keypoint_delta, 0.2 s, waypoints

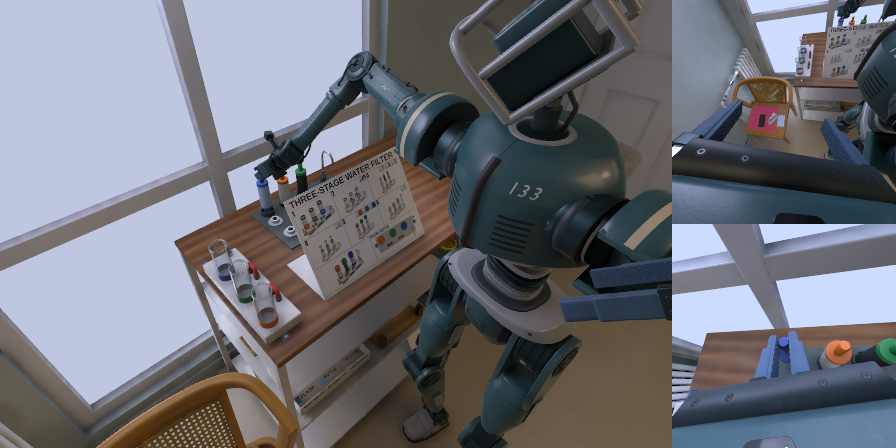R -280 708 1118, -60 64 48, 63 0 78, 14. L 243 319 262, -70 60 39, 67 38 63, 110. Base. Camera 882, -3 64 77, 100 4 0

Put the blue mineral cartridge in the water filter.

R499466494503499505493499492 L500500500 B500500500
